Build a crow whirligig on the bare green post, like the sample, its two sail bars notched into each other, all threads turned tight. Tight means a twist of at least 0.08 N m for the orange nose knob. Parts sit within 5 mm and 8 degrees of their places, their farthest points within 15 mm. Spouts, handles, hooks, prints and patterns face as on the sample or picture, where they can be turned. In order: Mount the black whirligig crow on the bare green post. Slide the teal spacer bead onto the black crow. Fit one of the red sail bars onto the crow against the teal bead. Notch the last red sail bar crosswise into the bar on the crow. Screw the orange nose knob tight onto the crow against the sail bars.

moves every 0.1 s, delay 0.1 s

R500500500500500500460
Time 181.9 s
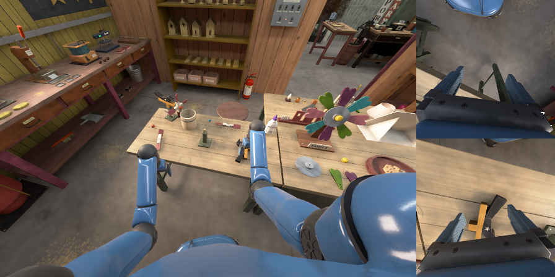C549 R562684377500600500401500483094e555642299 L432684338500600500401500483094e441651262

R502501497500501500460 L498501499501499500500
R505502493500501500460 L494502499502498500500
R512504486501503500500 L488505497505497501500
R518506478501505500460 L481508495508495502500
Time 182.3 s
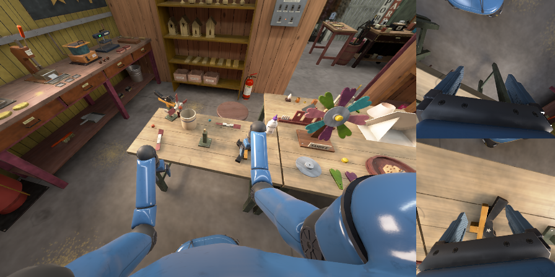C549 R563685375500600500401500484078e555643298 L430685337500600502402500481094e441651261

R523509471501506500466 L475511494510493502500
R528511466501506499500 L471513493512492503500
R530511463502507499500 L471513493512492503500
R530511463502508499500 L474511494510493503500
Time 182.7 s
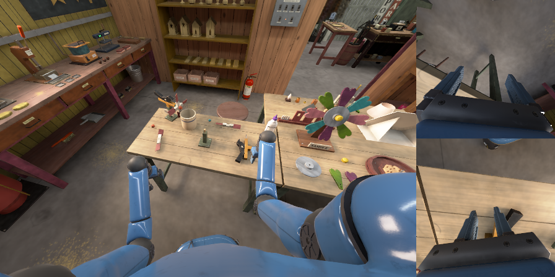C549 R575690362501600502400501494037e557648287 L419691335495598518404501471094e440654251

R529511463501508499500 L480508495508494502500
R529511463501507499500 L487505497506496501500
R527511465501507499500 L493503499503498501500
R523509470501506499500
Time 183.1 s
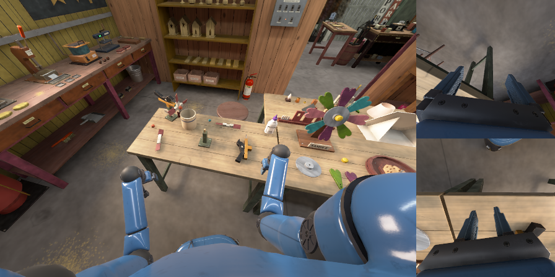C549 R588694345502600505400502506037e558653272 L411694333491596528407502464094e441655243

R517506477501505499500
R511504484500503500500
R506502492500502500500
R502501498
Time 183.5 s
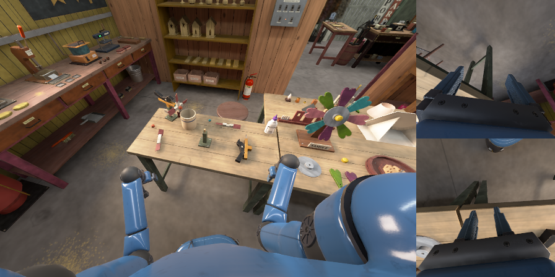C549 R594697336502600506401502512037e556654264 L411694333491595528407502463094e441655242

hold
R500500500
hold
R500496500 L500497499
R500489500e500491500 L500489499e500491500
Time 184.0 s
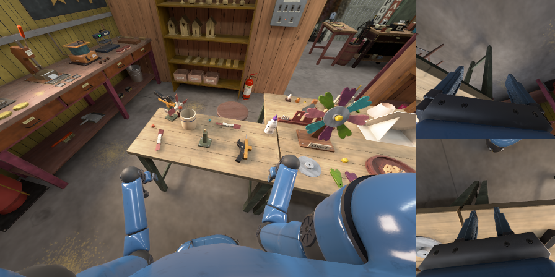C549 R595697336503600506401502513037e556654263 L411694333491596528407502463094e441655242

R500482500e500482500 L500482500e500482500
R500478500e500478500 L500478500e500478501
R500479499e500479500 L500479499e500479500
R500483500e500480499 L500483500e500480500
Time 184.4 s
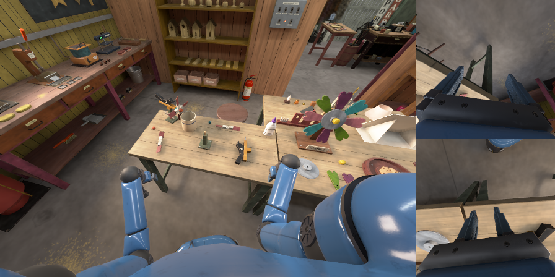C549 R595696336503600506401502513037e556656264 L411693333491595528407502463094e441656242

R500492500e500488499 L500492500e500488500
hold
hold
hold
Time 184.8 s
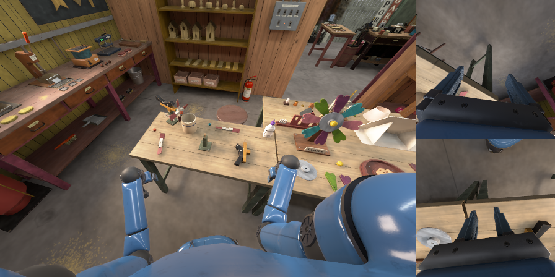C549 R595698336503600506401502513037e556654263 L411694333491596528407502463094e441655242

hold
hold
B502500501
B505500502
B509500504
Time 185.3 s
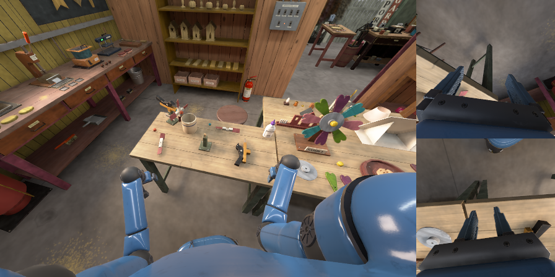C549 R595697336503600506401502513037e556654264 L411694333491595528407502463094e441655243

B513501507
B517501509
B521501511
B525501512
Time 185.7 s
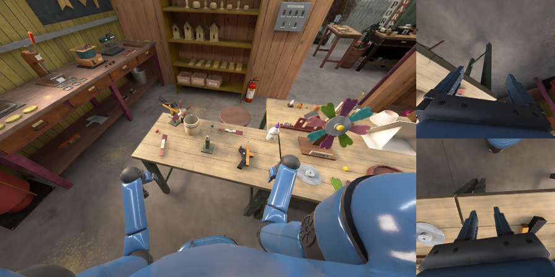C549 R595697336503600506401502513037e557654262 L411694333491595528407502463094e441655242

B528502514
B530502515
B532502516
B534502517
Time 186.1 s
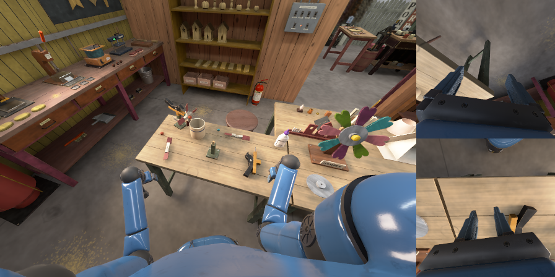C549 R595697336503600506401502513037e557654262 L411694333491596528407502463094e441655241

B536502518
B538503519
B539503519
B539502520
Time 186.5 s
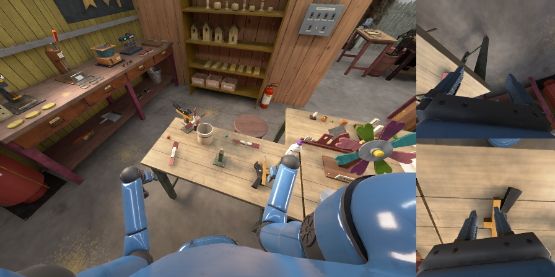C549 R594697336503600506401502513037e557654261 L411694333491595528407502463094e441655241

B538502520
B538503519
B537503518
B536502518
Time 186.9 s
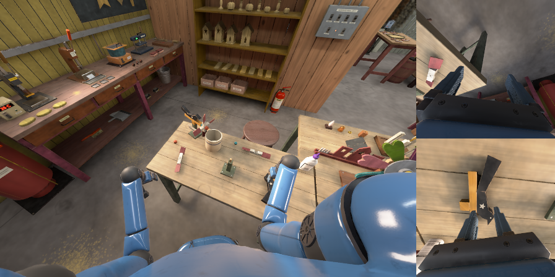C549 R594697336503600506401502513037e557654261 L411694333491596528407502463094e442655240

B534502518
B532502516
B529502515
B527501513
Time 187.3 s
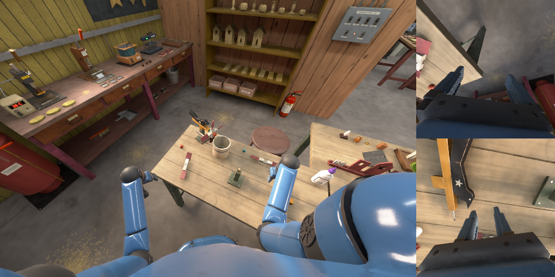C549 R595697336503600506401502513037e557654261 L411694333491596528407502463094e442655240

B524501512
B520501510
B516501508
B512500506
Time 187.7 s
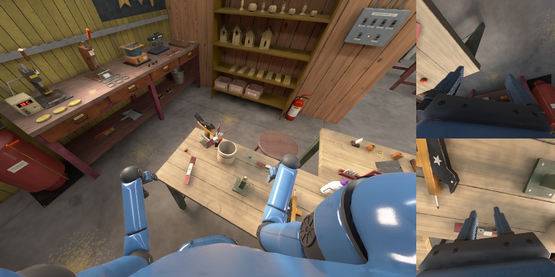C549 R595697336503600506401502513037e557654262 L411694333491596528407502463094e441655241

B509500505
hold
hold
hold
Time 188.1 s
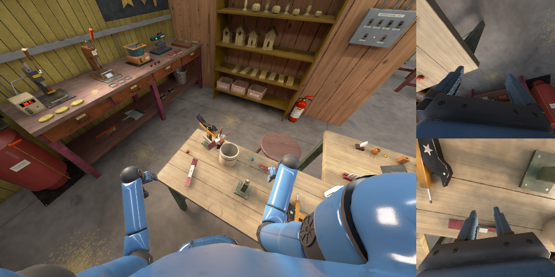C549 R595697336503600506401502513037e557654263 L411694333491596528407502463094e441655242

hold
hold
hold
hold
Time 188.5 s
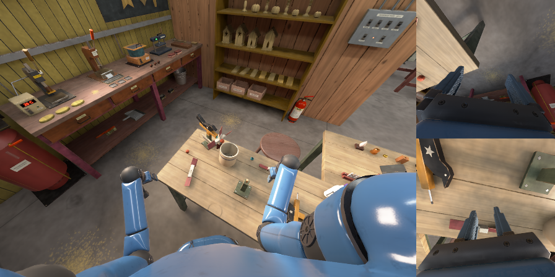C549 R595697336503600506401502513037e556654264 L411694333491595528407502463094e441655243

R504501497500501500500
R510503492500503500500
R518505485499505501500
R526507478498508501500
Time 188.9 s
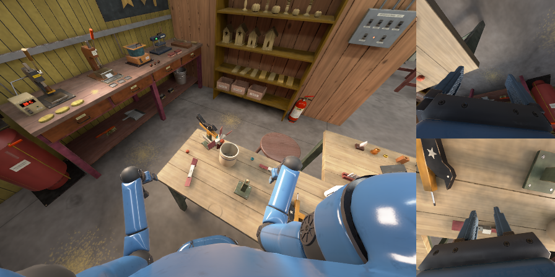C549 R598698334503600506401502516037e557654263 L411694333491596528407502463094e441655242

R532509474498510501500
R536511471498511501500
R538511470498511501500
R537510470498511501500
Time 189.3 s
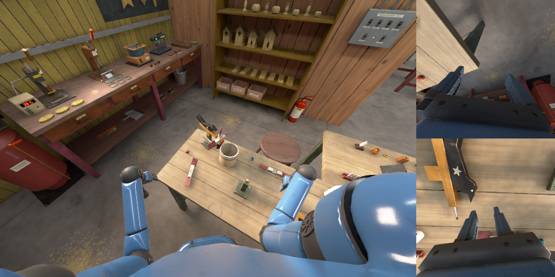C549 R612703322501600502405500531037e558654262 L411694333491596528407502463094e441655242

R533509472499510500500
R528508476499509500500
R520505483499506500500
R512503490499504500500
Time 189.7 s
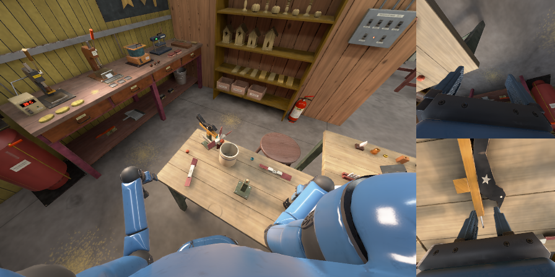C549 R626707311500600501410499544037e562654262 L411694333491595528407502463094e441655242

R505501495
R501500499
hold
hold
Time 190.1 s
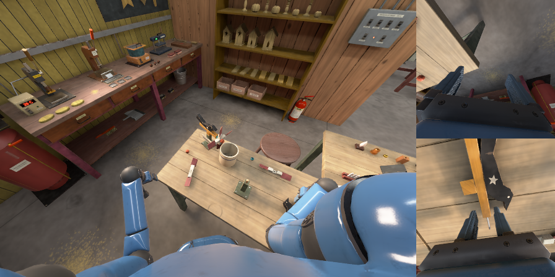C549 R628707309500600500411500546037e564654262 L411694333491596528407502463094e441655242

R500506500
R501514500
R500520499
R500522499
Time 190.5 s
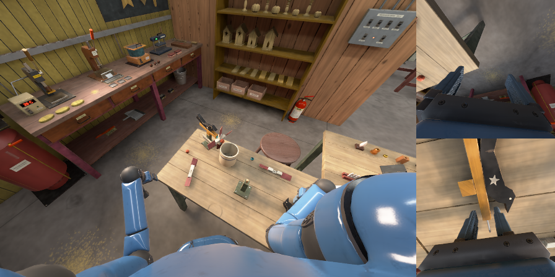C549 R628712309500600500411500546037e564654262 L411694333491595528407502463094e441655242

R500517500
R500509500
R500504500
hold
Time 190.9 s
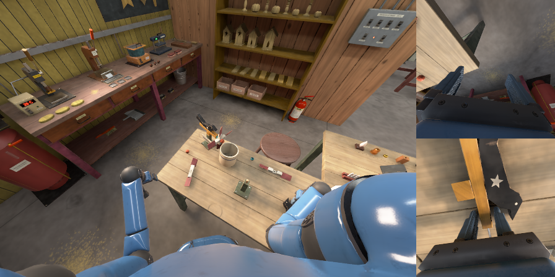C549 R628718309500600500411500546037e564654262 L411694333491596528407502463094e441655242

hold
R500500500500500500475
R500500500
hold
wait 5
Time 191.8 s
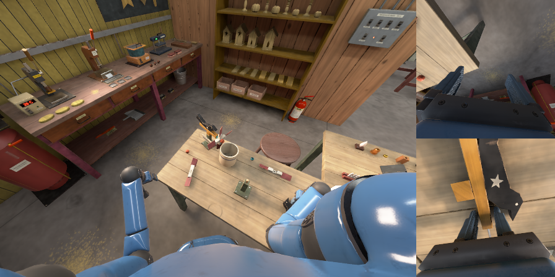C549 R628718309500600500411500546031e564654262 L411694333491596528407502463094e441655242

hold
hold
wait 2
R500497500
R500494500
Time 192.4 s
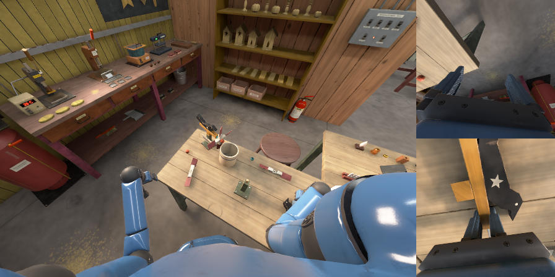C549 R628718309500600500411500546020e564654262 L411694333491596528407502463094e441655242

R499492499498498499500
R498491498496496498500
R497489498495494498500
R496488498493493498500
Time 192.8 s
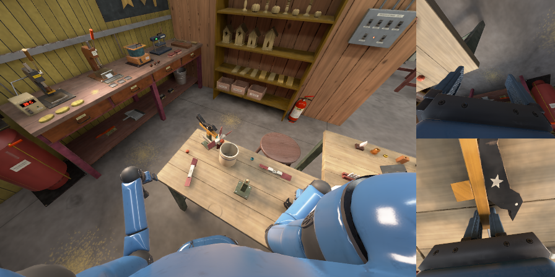C549 R628715308502600496409503542020e563654262 L411694333491596528407502463094e441655242

R495490497491491497500
R495491497489489496500
R494492496488487496500
R494492497488487495500
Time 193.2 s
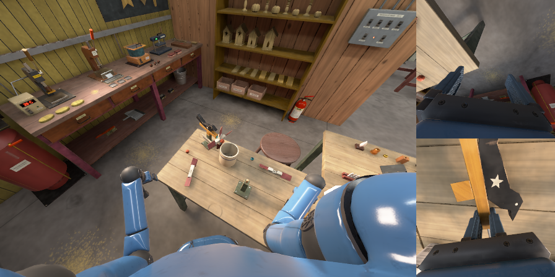C549 R625710307509598483405513527020e562654262 L411694333491596528407502463094e441655242

R494491497488487495500
R494490496488487495500
R494490496487488495500
R494489497487488495500
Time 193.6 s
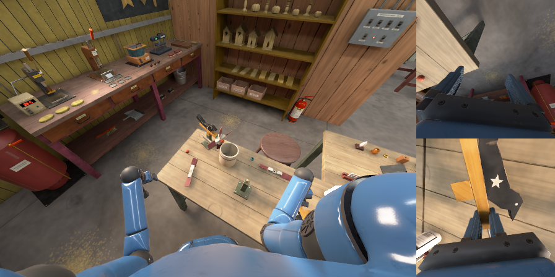C549 R623706305522592468403524504020e560654263 L411694333491596528407502463094e441655242

R495489498488487496500
R495489498488487496500
R494488498488487495500
R493487498487487495500
